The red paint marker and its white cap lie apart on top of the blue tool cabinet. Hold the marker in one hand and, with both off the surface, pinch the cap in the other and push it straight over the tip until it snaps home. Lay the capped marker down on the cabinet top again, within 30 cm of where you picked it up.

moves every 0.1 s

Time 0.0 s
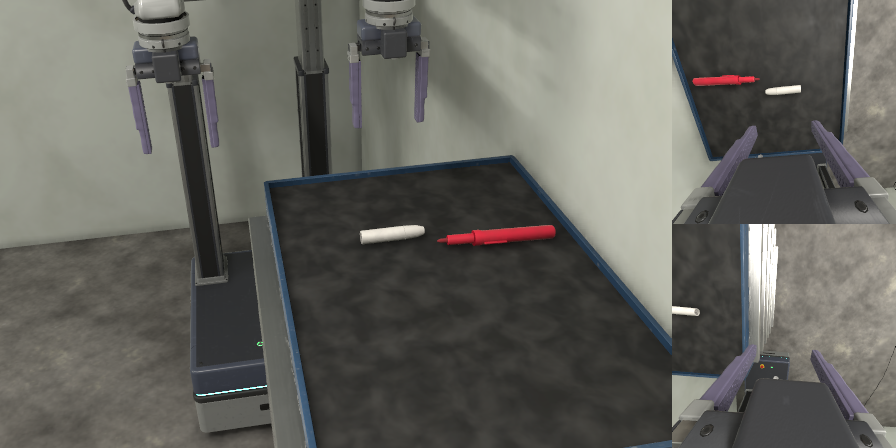C532 R444610475500600500401500483080e438548500 L516610491500600500401500483080e512548516

R500499501500500500476 L500499501500500500476
R501499501500501500500 L500499501500499500500
R502499501500503499500 L501499501500498499500
R507498502501508497500 L506499501500492497500
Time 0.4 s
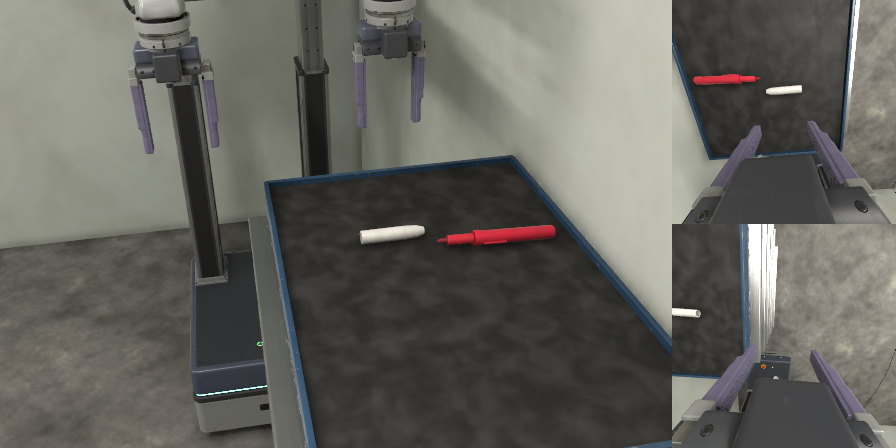C532 R444610475501600500401501486073e438548500 L517610491501600500402501481063e512548516

R514498503501516494500 L511498500500485495500
R526497504503525491500 L520498499499475491500
R538496505505534488500 L528496497498466488500
R549494506508538486500 L536495495496461486500
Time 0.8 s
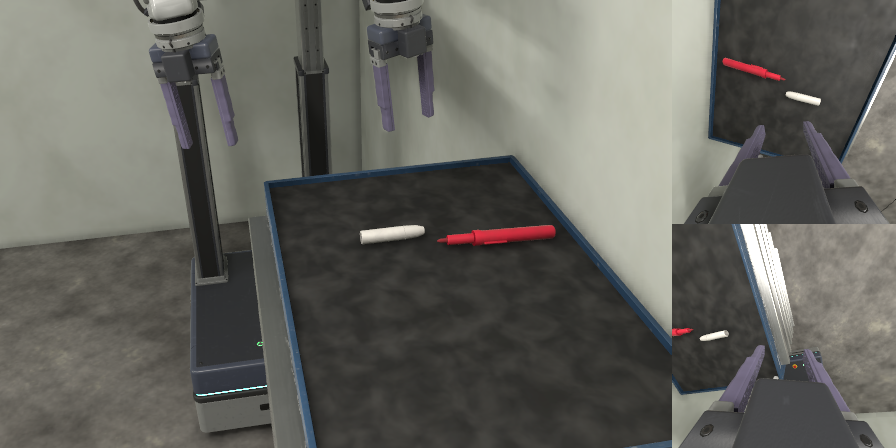C532 R456610476514599503404513524056e440548499 L525610490513599501416512447056e512548515

R557491507511541485500 L543493493495459485500
R564489507513541484500 L548491491492459484500
R571486507516540484500 L551489489490459483500
R576484508518539485500 L554487487488460483500
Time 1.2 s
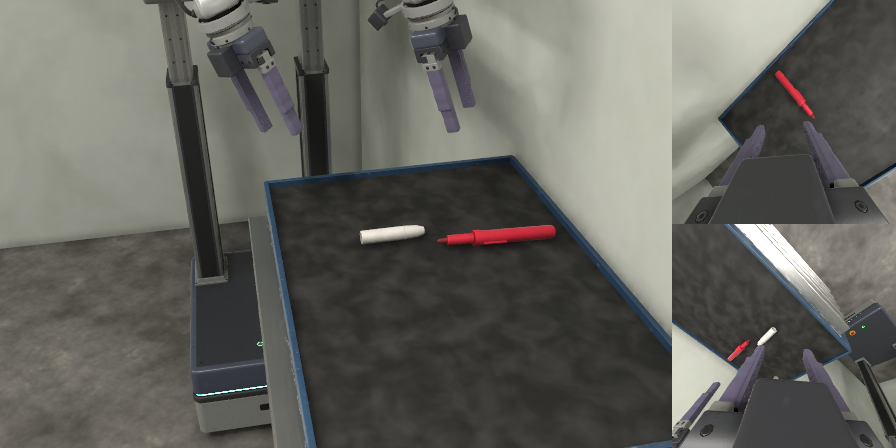C532 R482606479537592507435521574056e450548499 L545607486534594504462517409056e518548510

R580482508520538485500 L556486486486462483500
R574482508520534487500 L551486486486467485500
R564483507519529489500 L542487489487473487500
R545486505514521492500 L528490492491481491500
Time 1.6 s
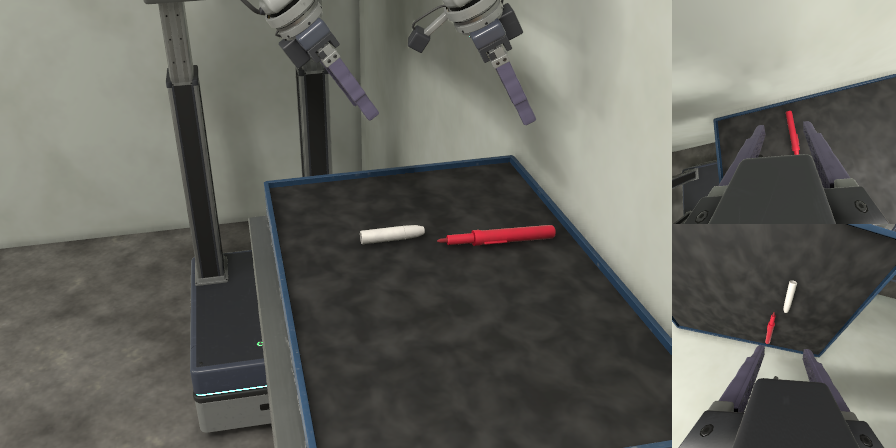C532 R510600481555583510476504597056e465548499 L564602481549587506506503400056e526548502

R525491503509512495500 L514493496495490495500
R510495502504505498500 L505496499498496498500
hold
hold
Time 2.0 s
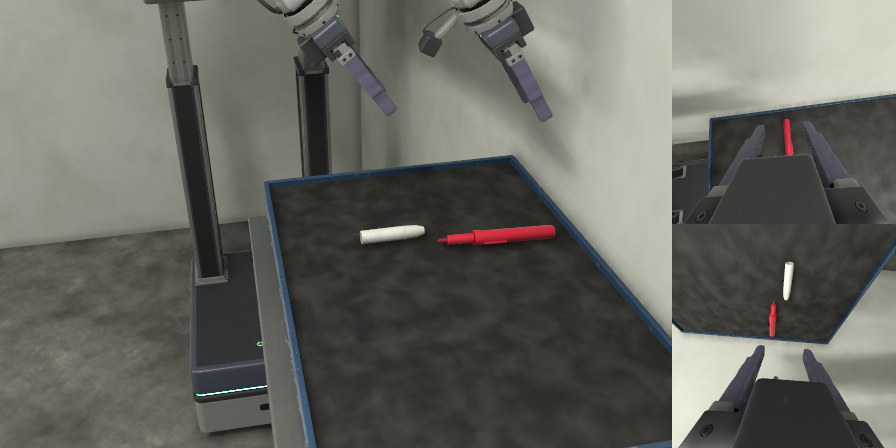C532 R515599482558581510483500599056e469548499 L567602480551586507512500401056e528548500

hold
R499498501
hold
L498498502
hold
L498498502
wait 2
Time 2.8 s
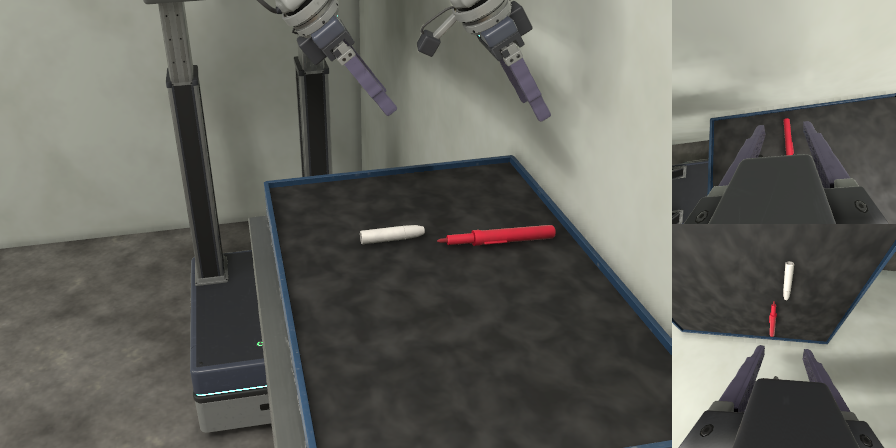C532 R515599482558581510483500599056e469548499 L566602480551586506512500401056e528548501

hold
R499499501 L500499501
R499503501e499505500 L500503501e500505500
R499509501e499511500 L499509501e499511500
R500517501e500518500 L499517501e499518500
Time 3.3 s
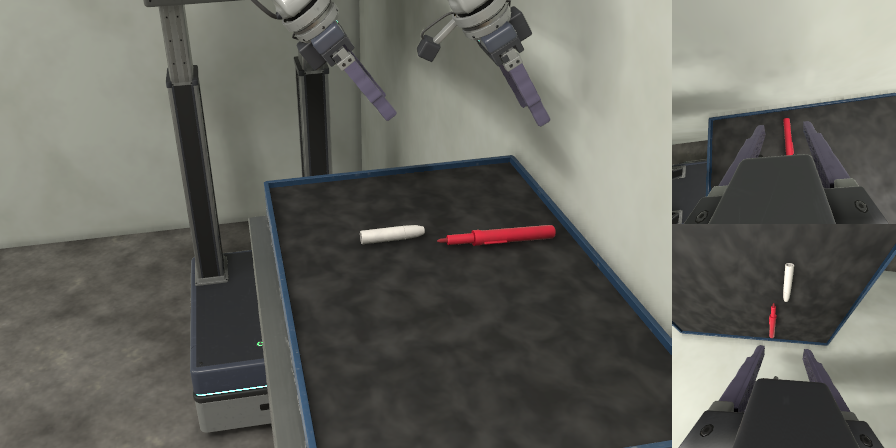C532 R515601482558581510483500599056e469549499 L566604480551586506512500401056e528549501

R500523501e501522501 L499522501e501522501
R500528501e503524501 L500527501e503524501
R499529501e503525501 L500529501e503525501
R499528502e502524501 L500528501e502524501
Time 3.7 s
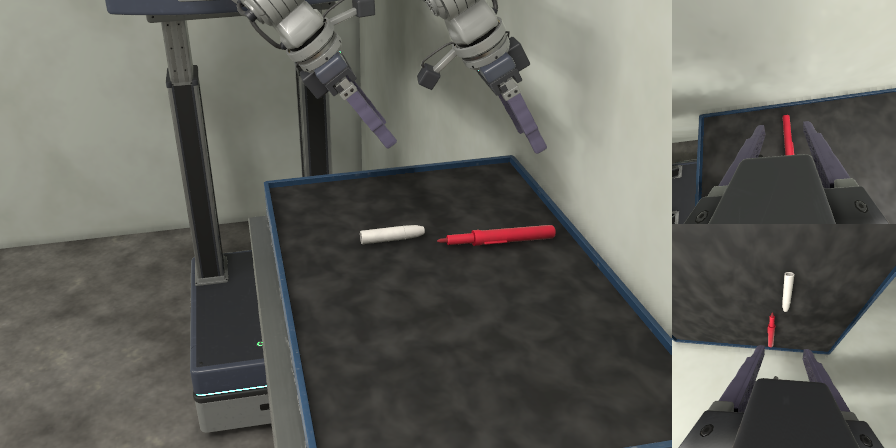C532 R515612482556582510483500599056e470559499 L566615480550587506512500401056e529559501

R499525502e500524501 L499526501500500498500e500524501
R499526501e500524500 L499526501e500524501
R499526501e500524500 L499526501e500524501
R500527501e501524500 L499527501e501524501
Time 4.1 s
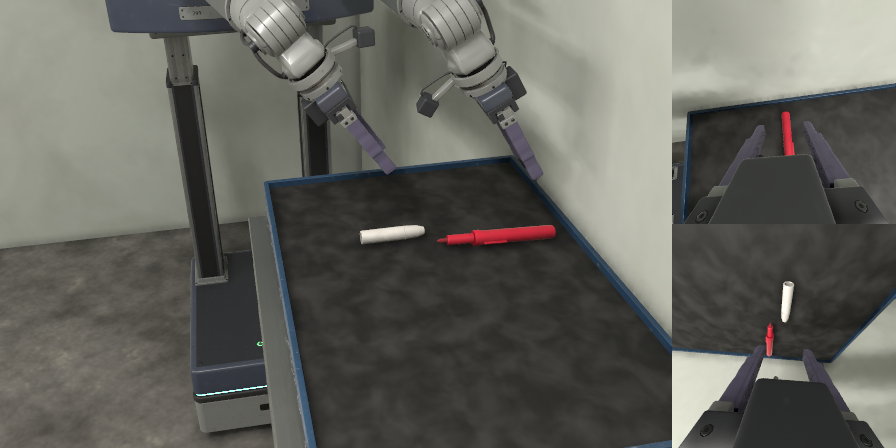C532 R515622482556582510483500599056e469569499 L566625480550587506512500401056e529569501

R500525501e500524500 L499526501e500524500
R499526501e500524500 L500526501e500524500
R499527501e500524500 L500527501e501524500
R499526501e501524500 L499527501e501524501
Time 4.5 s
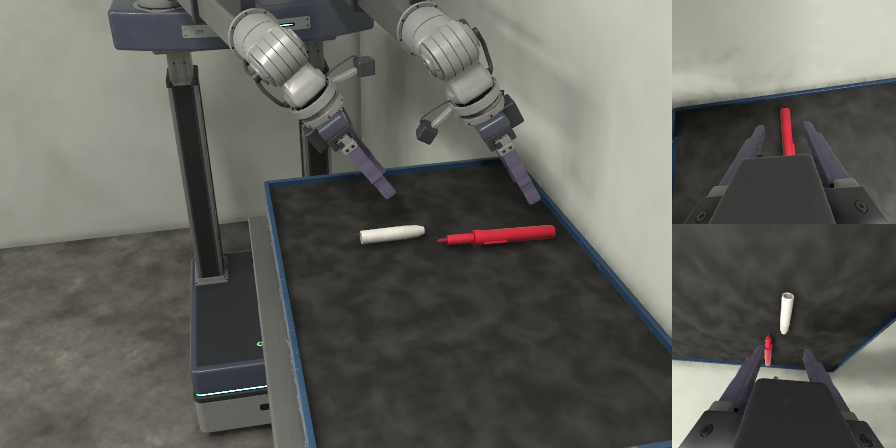C532 R515632482556582510483500599056e469579499 L566635480550587506512500401056e529579501

R500526501e500524500 L499526501e500524501
R499524501e499524500 L499525501e499524500
R499520501e497524500 L499521501e497524500
R499514501500500498500e497518500 L499514501e497518500
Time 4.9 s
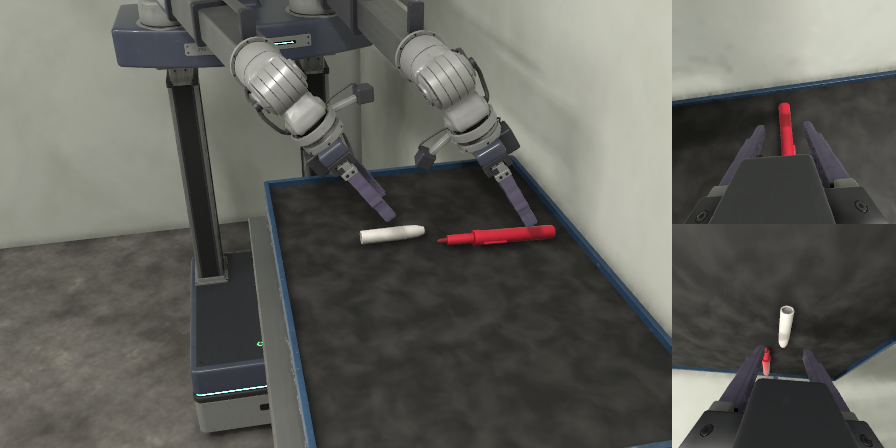C532 R515641482558581510483500599056e469589499 L566644480551586506512500401056e528589501

Re499509500 L499506501e498509500
hold
hold
R500504501499500504500 L499503501499500505500
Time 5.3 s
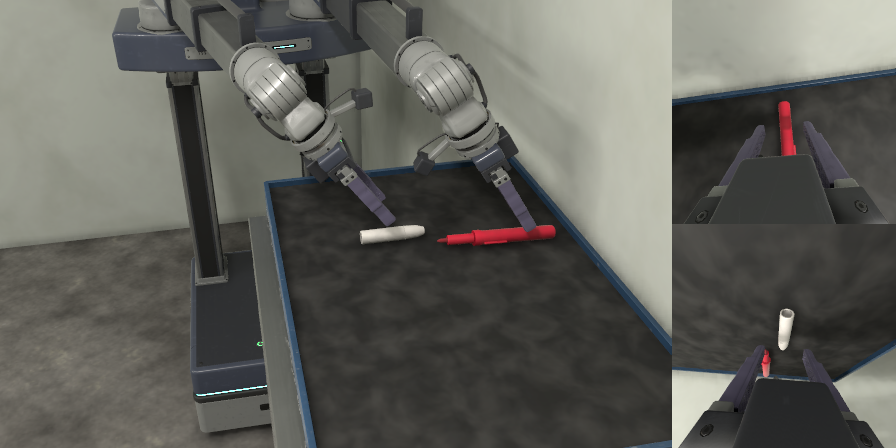C532 R515642482558581510483500599056e469591499 L566645480551586506512500401056e528591501

R500510501498500509484 L499509501499500510484
R501517501497500516500 L500515501498500517500
R500520501497500521500 L500517501497500523500
R500520501496500524500 L499516501497500527500
